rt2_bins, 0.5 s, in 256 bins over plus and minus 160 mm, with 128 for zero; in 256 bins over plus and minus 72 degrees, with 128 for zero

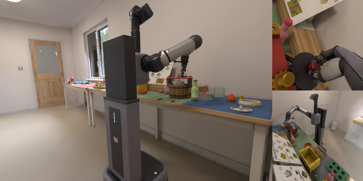R 578 -84 958, 2 2 -100, 88 47 3, 10, tips 11 26 104, 20 51 105, 4 47 104, -9 37 47. Base. Camera -608 -688 998, 68 72 -15, 73 -69 -3

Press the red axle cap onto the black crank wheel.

0 129 128 136 128 128 128 255 128 124 130 128 129 128 128 130 128 128 128 128 128 128 128
